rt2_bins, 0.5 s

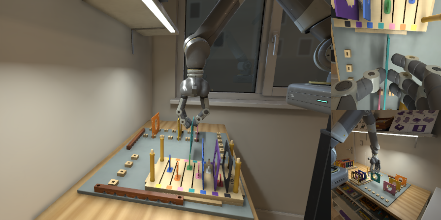R 518 -88 163, 0 -2 -100, 97 -24 1, 0, tips 0 -10 175, 30 18 178, 0 10 176, -30 18 178. Base. Camera 652 612 361, -3 -98 -21, -100 3 1

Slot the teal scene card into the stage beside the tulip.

0 133 199 128 126 127 128 255 128 128 128 128 128 128 128 128 128 128 128 128 128 128 128
